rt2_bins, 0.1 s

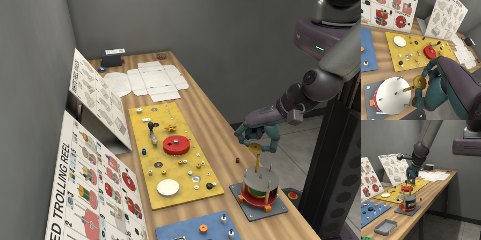R 359 210 149, 1 -1 -100, 79 -61 1, 18, tips 17 24 107, 17 68 108, 6 45 63, -10 43 56, -22 42 51. Base. Camera 629 773 614, -11 -84 -53, -99 15 -3

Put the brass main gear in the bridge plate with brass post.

0 128 129 127 129 129 129 249 128 128 128 128 128 128 128 128 128 128 128 128 128 128 128 128 128 128
